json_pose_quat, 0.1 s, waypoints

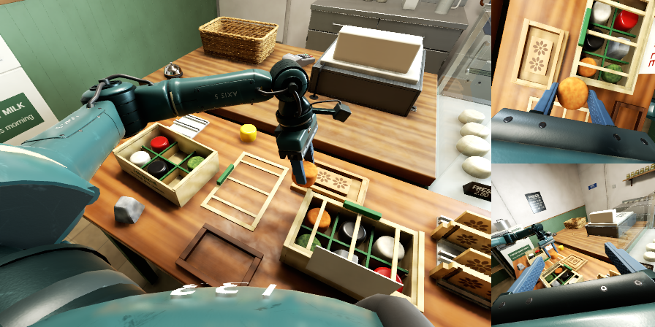R 379 -343 1208, 63 78 -7, 77 -63 -5, 110. L 482 105 1003, 2 -33 -94, -100 -5 0, 52. Base. Head 30 46. Camera 99 40 1399, 60 35 -72, 50 -87 0
{"right": {"position": [0.379, -0.343, 1.208], "rotation": [0.308, -0.667, -0.299, -0.608], "gripper": 0.110}, "left": {"position": [0.482, 0.105, 1.003], "rotation": [0.114, 0.714, -0.680, 0.121], "gripper": 0.052}, "base": [0.000, 0.000, 0.000], "head": [0.522, 0.801]}

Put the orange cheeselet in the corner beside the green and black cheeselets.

{"right": {"position": [0.379, -0.344, 1.208]}, "left": {"position": [0.447, 0.207, 1.002], "rotation": [0.134, 0.604, -0.779, 0.101], "gripper": 0.049}, "base": [0.000, -0.001, 0.001]}
